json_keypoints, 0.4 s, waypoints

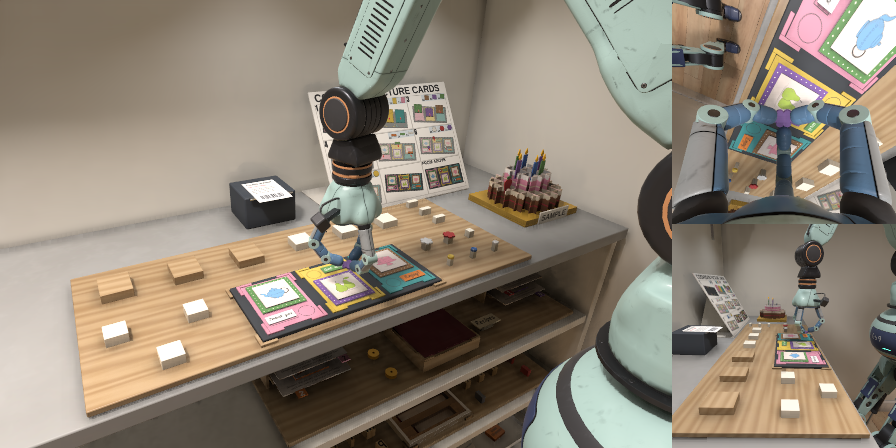R 400 -1 70, 0 -1 -100, 97 -26 0, 18, tips 0 -17 132, 14 8 132, -15 9 132. Base. Camera -33 477 460, 63 -64 -44, -71 -71 2
{"arm": {"points": [400.6, -0.3, 190.4, 381.8, 4.0, 70.5, 418.6, -6.0, 70.4], "thumb": [0.0, -17.3, 131.9], "index": [14.3, 8.2, 131.9], "middle": [-15.1, 8.6, 132.5]}, "base": [0.0, 0.0, 0.000]}

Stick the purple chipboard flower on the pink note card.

{"arm": {"points": [408.5, 79.8, 178.8, 397.0, 83.0, 58.8, 419.4, 76.9, 58.8], "thumb": [0.0, -14.3, 130.2], "index": [10.3, 6.2, 129.9], "middle": [-10.7, 6.4, 130.1]}}
